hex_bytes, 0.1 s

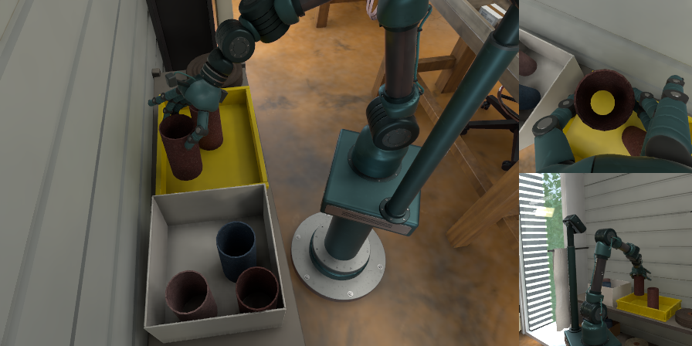R -196 617 570, -58 74 -35, -58 -6 82, 78, tips 0 -51 144, 35 93 137, 12 44 146, -12 46 147, -35 93 137. Camera 853, 0 82 58, 100 0 0

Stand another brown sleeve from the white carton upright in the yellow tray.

75C7F98AB7E77F38027F8800800800800800800800800800800800800800800800
